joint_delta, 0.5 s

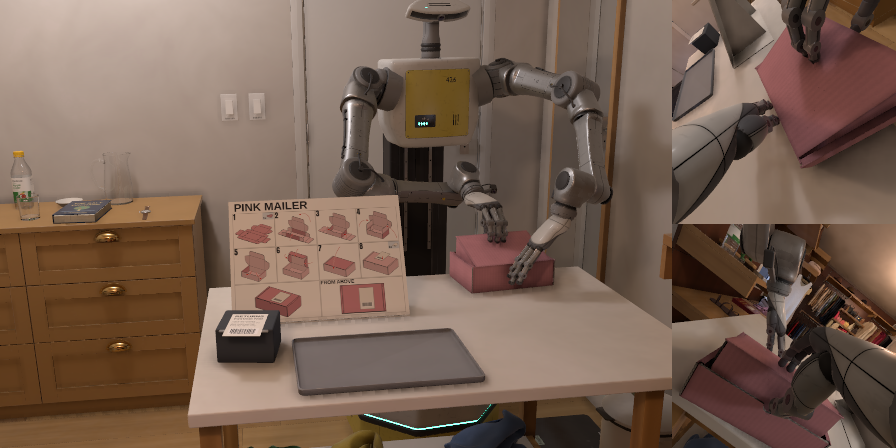R joints 47 27 -90 113 -15 -94 102, 548 9 103, 40 0 -92, 92 1 40, 51, tips 13 17 134, 25 84 136, 6 85 135, -12 81 131. L joints 88 25 -139 55 -5 38 90, 696 95 52, -2 29 -96, -4 96 29, 40, tips 30 -104 102, 29 -155 105, 5 -166 110, -19 -156 105. Torso joints 805. Base. Camera 2258 -827 633, -94 21 -25, 23 97 -2

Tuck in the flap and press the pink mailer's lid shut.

R511500537533612487472503t500498500i500502500m500501500r501506500 L501500500501500500500499t500500500i500500500m500501501r500500500 B500500500
